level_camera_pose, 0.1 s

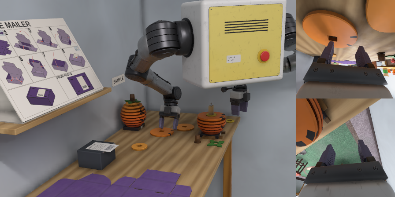R 425 478 1590, 0 100 0, 69 0 73, 64. L 74 552 1618, -18 89 -43, 92 0 -39, 61. Base. Camera 592, -1 24 97, 100 5 0
R606619648500600500569500573064 L519638654482589457592500461061 B500500500

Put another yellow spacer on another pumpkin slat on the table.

R604623663500600500569500573064 L518636654482588457592500462061
